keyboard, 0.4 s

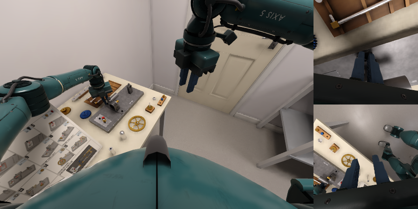R 94 249 288, -1 100 -1, 47 -1 -88, 28. L -305 552 482, 5 100 -6, 89 -1 46, 8. Base. Head 0 50. Camera 592, 0 77 64, 100 0 0

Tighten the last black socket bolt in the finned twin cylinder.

L> d2 e18 x8
